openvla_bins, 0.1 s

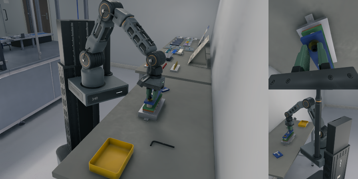R 88 32 925, -6 91 41, -86 -26 44, 21. Base. Camera 520, 6 -91 -41

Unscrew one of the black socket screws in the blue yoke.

125 130 124 128 128 128 53 128 128 128
